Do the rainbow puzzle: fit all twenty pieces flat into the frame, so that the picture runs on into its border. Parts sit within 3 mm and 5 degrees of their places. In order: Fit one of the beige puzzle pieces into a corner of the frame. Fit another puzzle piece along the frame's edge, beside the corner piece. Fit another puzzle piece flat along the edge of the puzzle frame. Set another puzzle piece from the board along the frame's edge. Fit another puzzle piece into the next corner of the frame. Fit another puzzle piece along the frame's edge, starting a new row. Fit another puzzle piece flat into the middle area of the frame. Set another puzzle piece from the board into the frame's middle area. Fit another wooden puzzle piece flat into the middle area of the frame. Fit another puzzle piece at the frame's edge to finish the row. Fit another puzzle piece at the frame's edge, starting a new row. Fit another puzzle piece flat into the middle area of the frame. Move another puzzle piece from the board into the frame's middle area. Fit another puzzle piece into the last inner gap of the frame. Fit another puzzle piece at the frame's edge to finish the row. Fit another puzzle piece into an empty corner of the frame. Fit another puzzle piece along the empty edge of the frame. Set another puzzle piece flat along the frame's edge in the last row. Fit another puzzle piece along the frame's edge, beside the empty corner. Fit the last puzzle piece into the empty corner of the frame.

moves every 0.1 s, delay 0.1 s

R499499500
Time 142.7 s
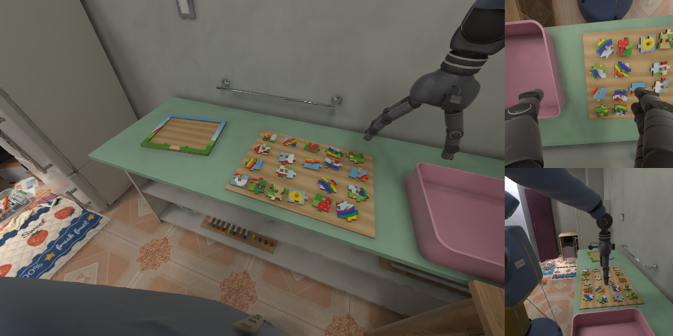C546 R601582353499600499413500549152t500408677i515590678m485590678e649467257 E530545

hold
hold
R498499499e502500501
Re503499502
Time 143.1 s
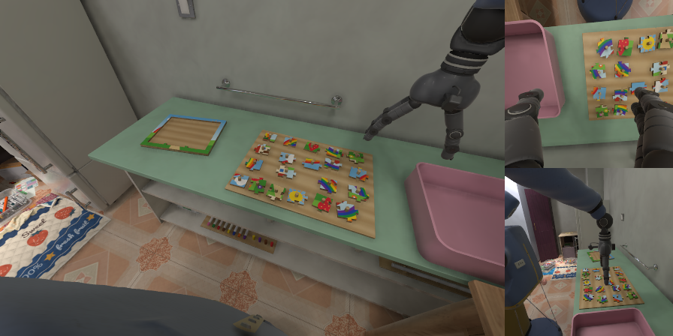C546 R601582352499600499413500549152t500408677i515590678m485590678e649468257 E530545

hold
Re503499503
R499499500e504497504
Re504496504
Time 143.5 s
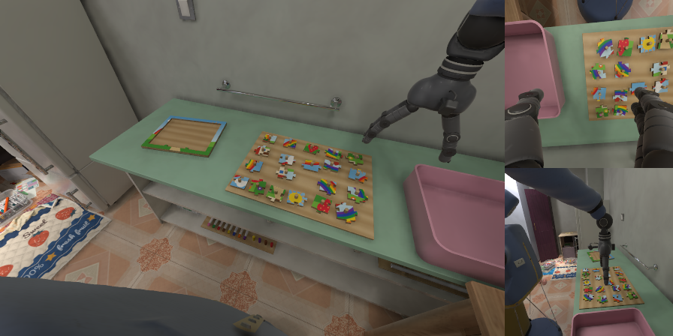C546 R601585353499600499413500549152t500408677i515590678m485590678e650469258 E530545

Re504497504
Re504496504
Re505495505
Re505495506
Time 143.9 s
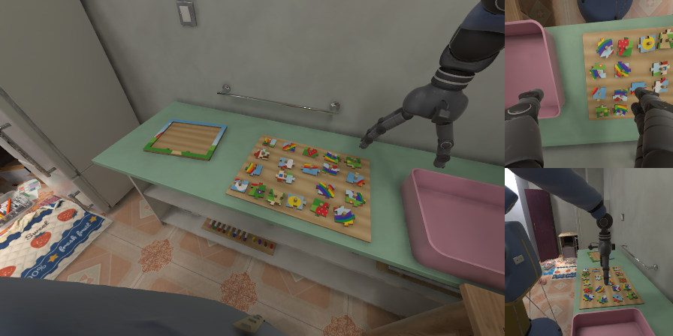C546 R601591353499600499413500549152t500408677i515590678m485590678e651472260 E530545

Re505495506
Re505494506
Re505494506
Re505493506
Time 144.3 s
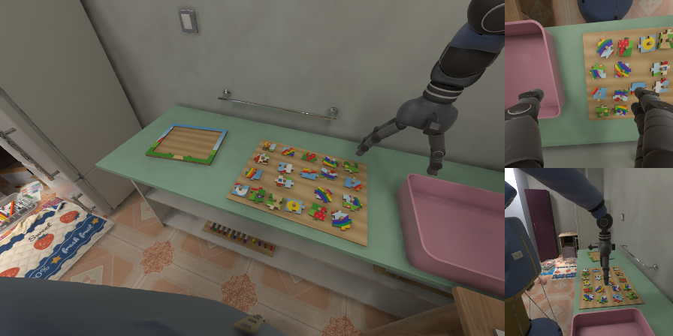C546 R601597352499600499413500549152t500408677i515590678m485590678e652475262 E530545

R499499500e505493507
Re506493507
Re506493507
Re505492507
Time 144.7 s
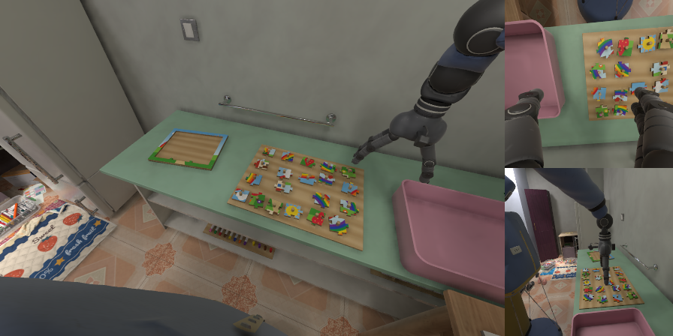C546 R601607352499600499413500549152t500408677i515590678m485590678e654480266 E530545

Re505493507
Re505494507
Re505494507
Re505493507
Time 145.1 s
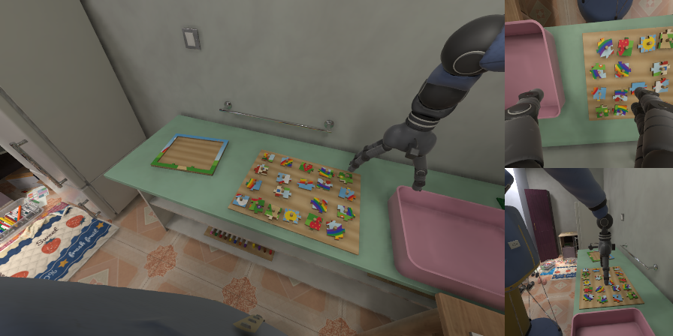C546 R601616352499600499413500549152t500408677i515590678m485590678e656485269 E530545

Re504493508
R499499500e504493508
Re504493507
Re504494507
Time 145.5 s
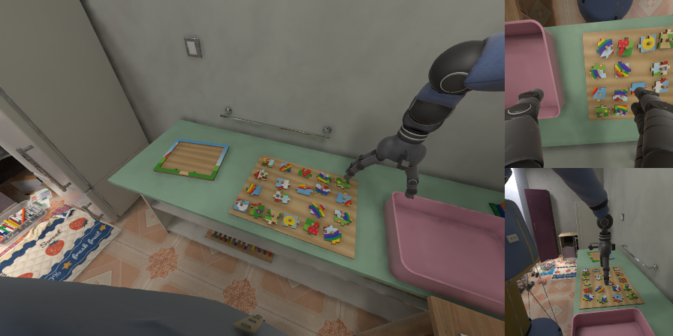C546 R601625352499600499413500549152t500408677i515590678m485590678e657490272 E530545

Re504494507
Re503494507
Re503494507
Re503494507
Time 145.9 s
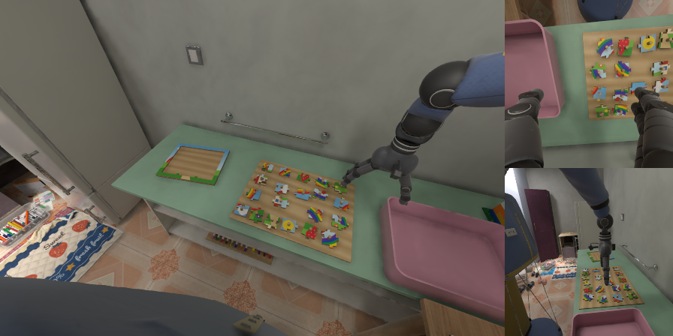C546 R601634352499600499413500549152t500408677i515590678m485590678e658495276 E530545

Re503494507
Re503495507
Re503495507
Re503495507
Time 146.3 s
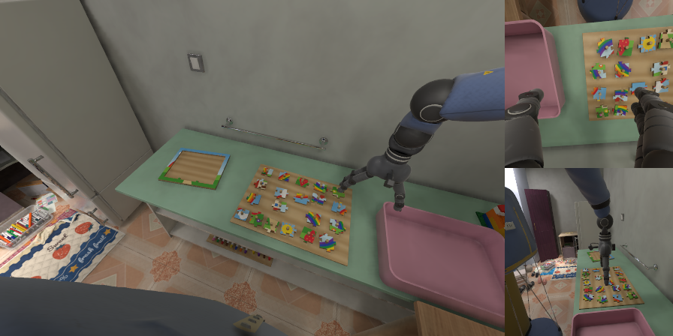C546 R601643352499600499413500549152t500408677i515590678m485590678e658500279 E530545

R498498500e503495507
Re502494507
Re502494506
Re502495506
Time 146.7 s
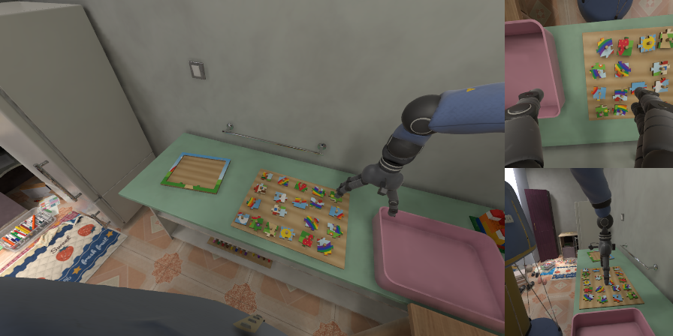C546 R601652352499600499413500549152t500408677i515590678m485590678e658506282 E530545

Re502495506
Re502496505
Re502498504
Re502498503
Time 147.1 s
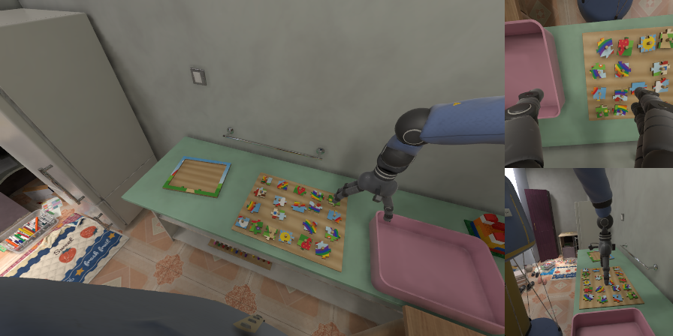C546 R601660352499600499413500549152t500408677i515590678m485590678e659511285 E530545

Re502498503
Re501498503
R499498500e501499502
R499497500e501499501
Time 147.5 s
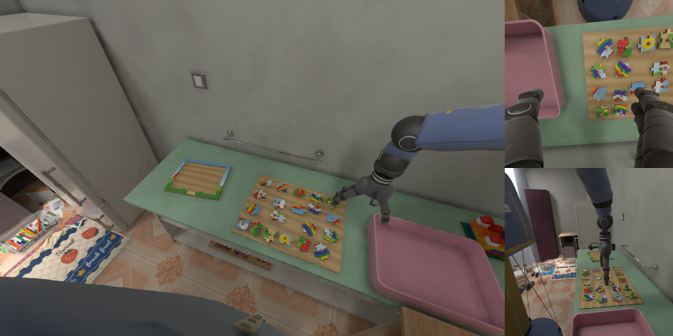C546 R601664352499600499413500549152t500408677i515590678m485590678e659514286 E530545

Re501500501
Re501500501
hold
Re501502501
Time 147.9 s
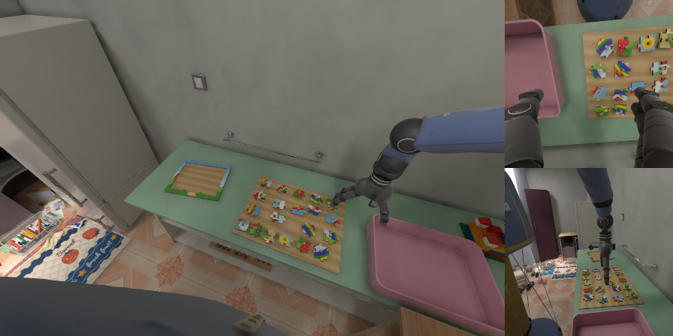C546 R601666352499600499413500549152t500408677i515590678m485590678e659515286 E530545

hold
hold
hold
hold
R499498499
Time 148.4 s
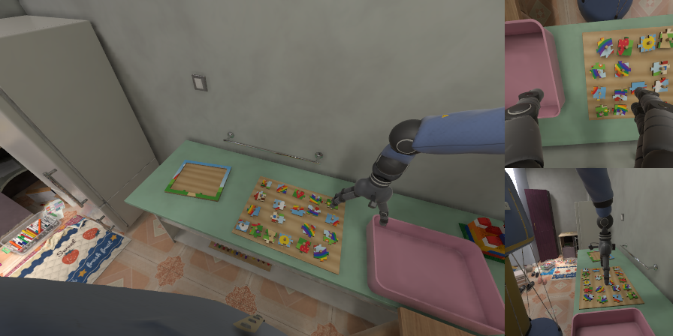C546 R601667352499600499413500549152t500408677i515590678m485590678e659516287 E530545

R500498499
R501499498 B500501501
R503499497 B500502503
R504498496500501500500 B499503503
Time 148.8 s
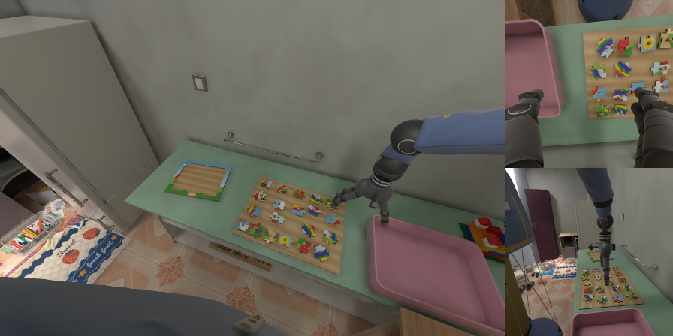C546 R601667352499600499413500549152t500408677i515590678m485590678e659516286 E530545

R506498495 B499504504
R508498493500501500500 B499505505
R509499493 B499506506
R510499493500501499500 B499507506
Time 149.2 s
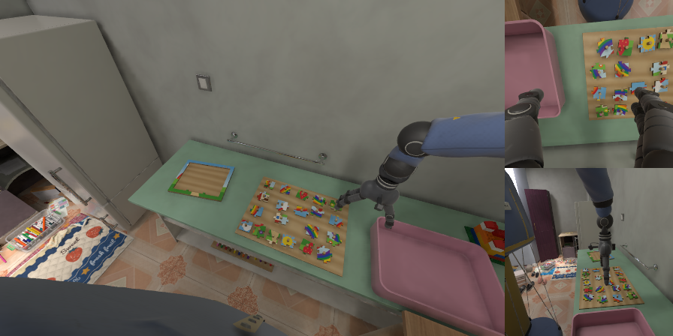C546 R606667349499600499414499550152t500408677i515590678m485590678e662516282 E530545

R512498492500502499500e507499489 B499507507
R513498490500502500500e509499486 B499508508
R514498488500502500500e511502484 B499509509
R516498488500502500500e511502483 B499509510
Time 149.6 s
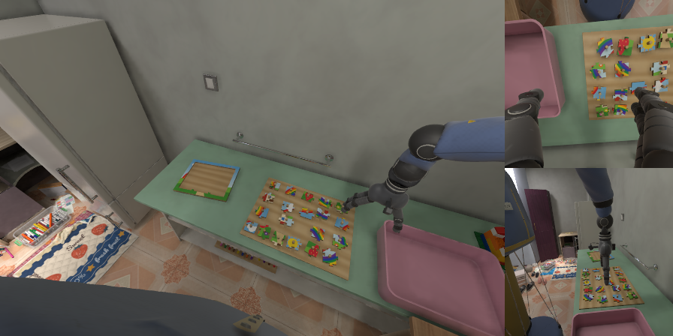C546 R612667345499600499415500553152t500408677i515590678m485590678e666516276 E530545

R518499487500502500500e511501482 B499510511
R519499486500502500500 B498511511
R519498486500502499500 B498511511
R520498484500503499500 B498512512
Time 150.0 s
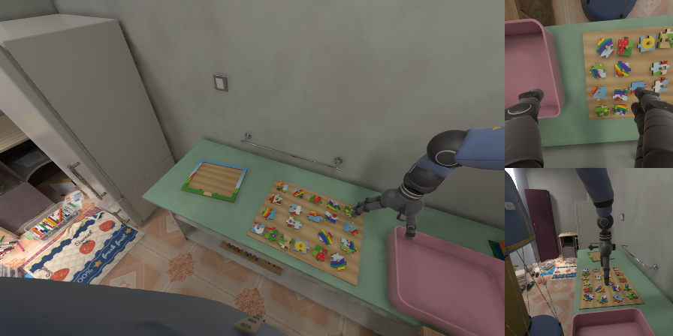C546 R621667339499600500417500555152t500408677i515590678m485590678e671516267 E530545

R521499483500503500500 B498513513
R522499482500503500500e511501476 B498513514
R522498482 B498513515
R523498481499502499500 B498514515
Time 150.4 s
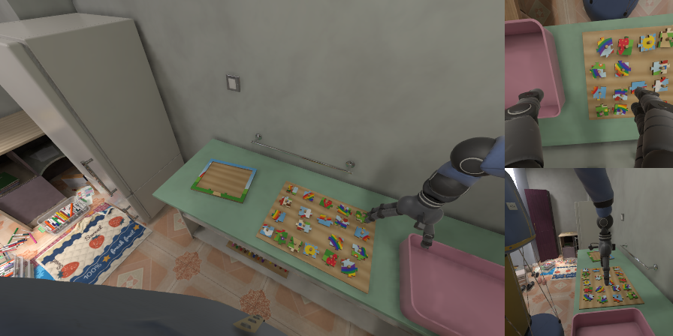C546 R630667333499600500419499559152t500408677i515590678m485590678e676516258 E530545

R524499479499503500500 B498515515
R524498478500504500500e511503470 B498515515
R525498477500504499500e510502470 B498515516
R525498477500503499500e510503469 B498516516
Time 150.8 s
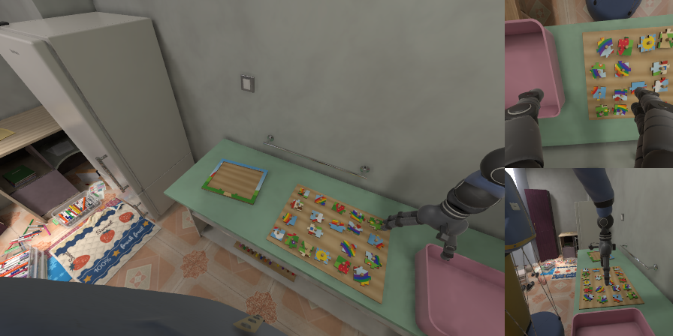C546 R641667323499600500422500562152t500408677i515590678m485590678e681516245 E530545

R525499477500503500500e510504467 B497516516
R525499476500503500500e509505467 B497516517
R525498475500503499500e508505467 B498517517
R525498474499504499500e507505468 B498517517
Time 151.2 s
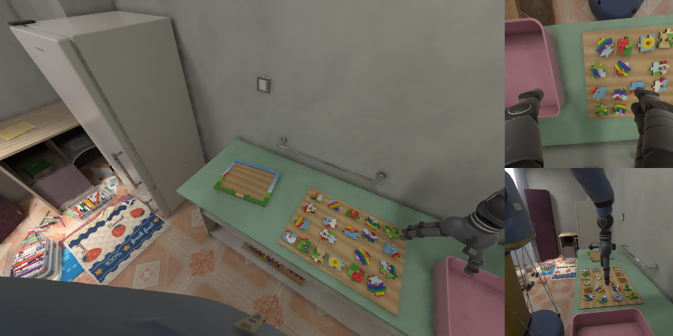C546 R653667313499600500425499566152t500408677i515590678m485590678e685517231 E530545

R525499474499504500500e506505467 B497517517
R525498474500503500500 B497517518
R525498472500503499500 B497517518
R524498472500504499500 B497517517
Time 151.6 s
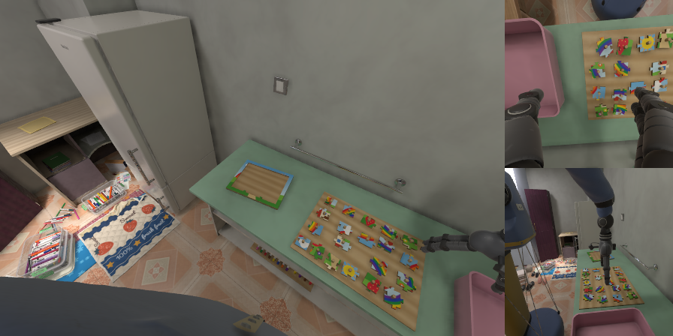C546 R665667302499600500428499570152t500408677i515590678m485590678e688519215 E530545

R523499472499504500500 B498517517
R523499472499503500500 B498516517
R523498474500503499500 B497516517
R522499472500504499500 B497517517
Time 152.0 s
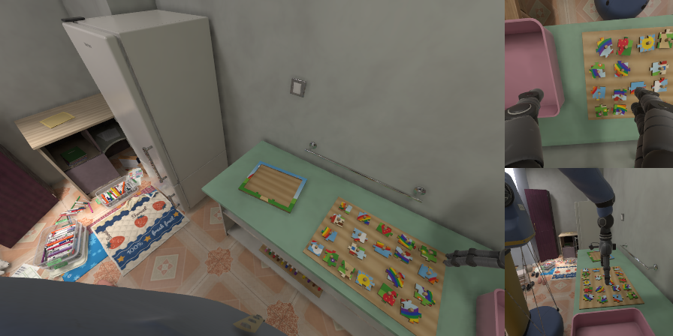C546 R676667290499600500432499573152t500408677i515590678m485590678e689523198 E530545

R521498471500504499500 B498517517
R520498472499503499500 B498516517
R520499473499503500500 B498515516
R520499473500503500500 B497515515
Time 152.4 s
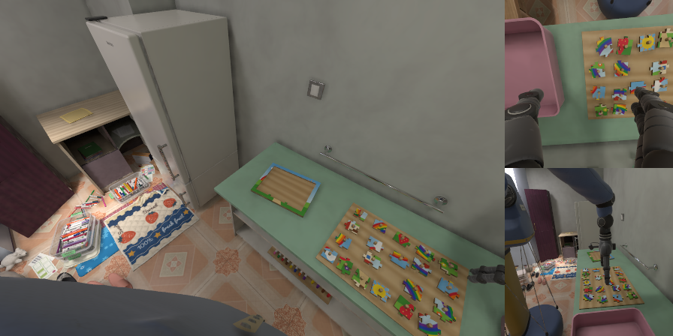C546 R686667278499600500436500577152t500408677i515590678m485590678e689530182 E530545

R518499473500503500500 B497515515
R517497474499503499500 B498515515
R516497475499503499500 B498514515
R515499476500503499500 B498513514
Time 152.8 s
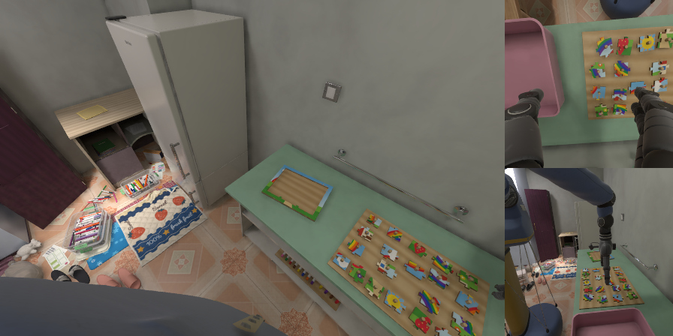C546 R694667267499600500440499580152t500408677i515590678m485590678e687537168 E530545

R515499476500503499500 B498513514
R514499476499503500500 B498513513
R512498479 B498512512
R511498479500502500500 B499511511
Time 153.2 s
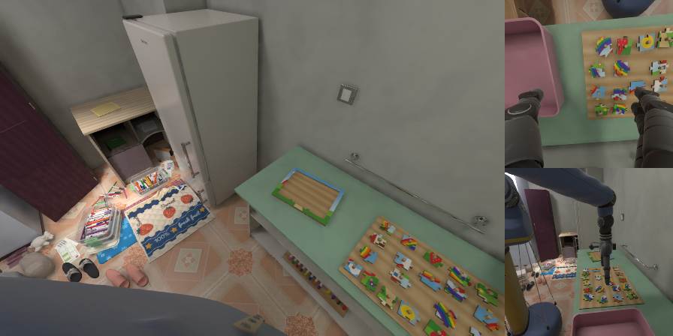C546 R701667256499600500443499582152t500408677i515590678m485590678e683545156 E530545

R511499479500503499500 B499510511
R511499481 B498510510
R509498483499502500500 B498510510
R507498484 B499509509
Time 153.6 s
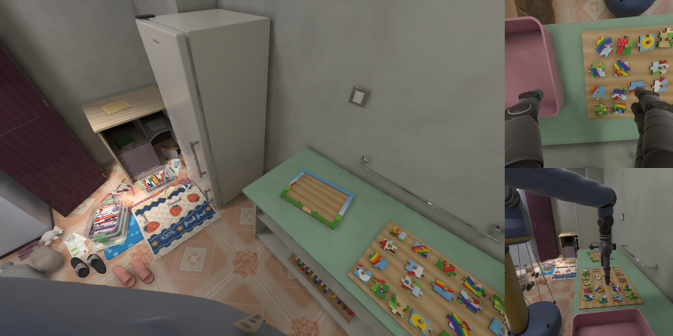C546 R707667247499600500446499584152t500408677i515590678m485590678e679554147 E530545

R506498486 B499507508
R506499487500502499500 B499506507
R506498487 B499506506
R504499489500501500500 B499506505
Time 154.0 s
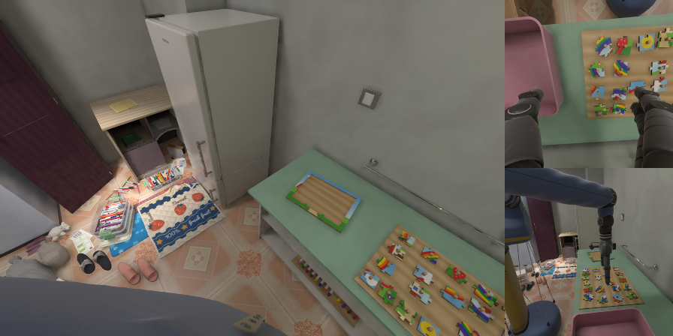C546 R711667241499600500448500585152t500408677i515590678m485590678e677559142 E530545

R502498492 B499505505
R502498493499501500500 B500504504
R502498494 B500503503
R501499497
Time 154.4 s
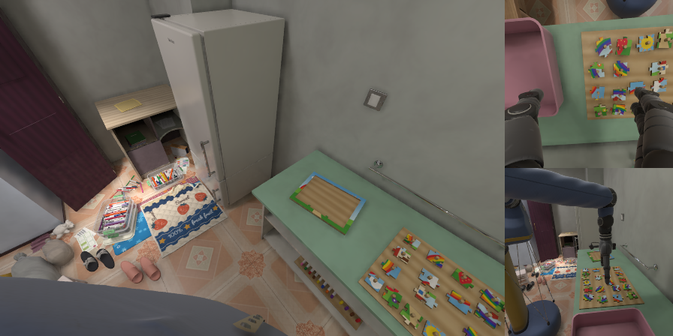C546 R713667239499600499449500586152t500408677i515590678m485590678e676561140 E530545

R500499497
R499498498
hold
hold
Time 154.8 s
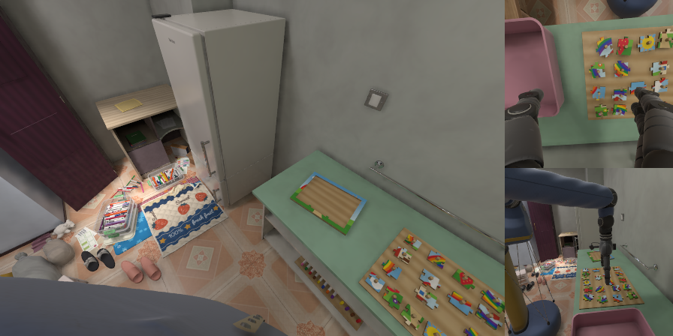C546 R713667238499600499449500586152t500408677i515590678m485590678e675561140 E530545

hold
E495500
E476500
E446500
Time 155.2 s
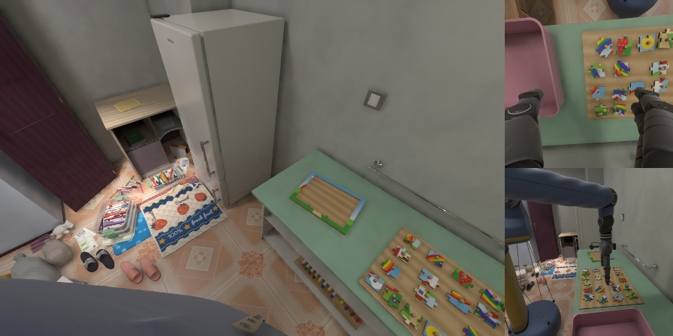C546 R713667240499600499448500585152t500408677i515590678m485590678e677561142 E529545

E413500
E384499
E366499
E360499
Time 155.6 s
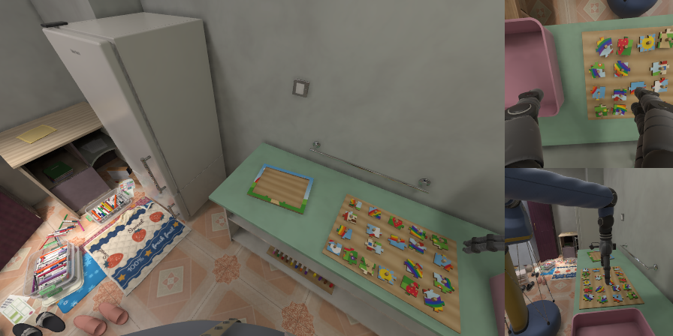C546 R693667319499600499420500560152t500408677i515590678m485590678e696561215 E507545

E368499
E389500
E421500
hold
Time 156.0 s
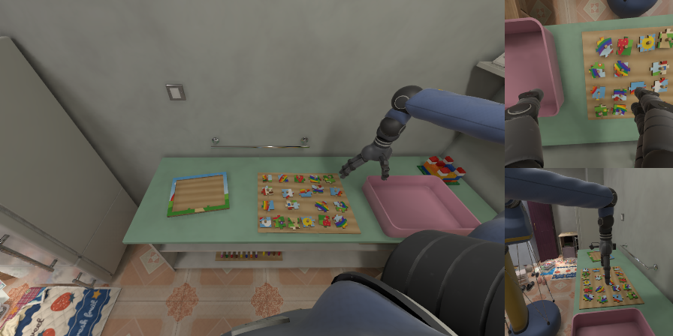C546 R610667411500600499400500505152t500408677i515590678m485590678e671561326 E473545

hold
hold
hold
hold
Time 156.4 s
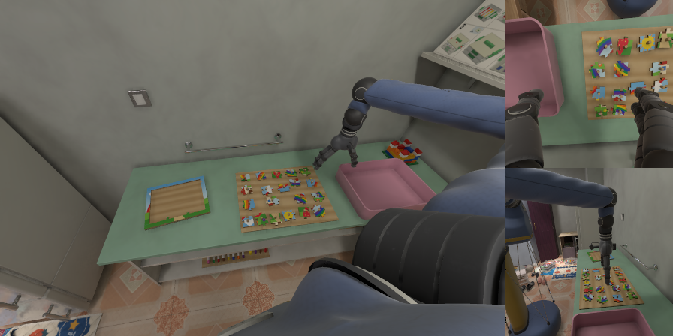C546 R598667418500600499400500498152t500408677i515590678m485590678e664561337 E469545

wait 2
R491499498t500506500i500494500m500494500
R481500497t500512500i500488500m500488500
R469500497
R460501497500499500500t500510499i500490499m500490499
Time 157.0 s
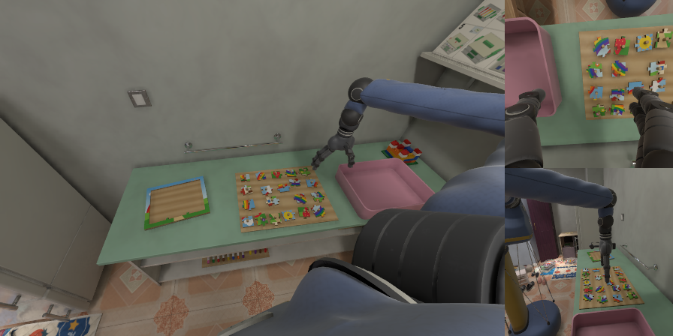C546 R592667418500600499400500498142t500417677i515581679m485581679e660556342 E469545

R456501497500498500500t500508499i500489499m500489499
R456501496501498501500t500507500
R456501496501498501500t500506500i500495500m500495500
R456501496500498501500t500497501i500498501m500498501
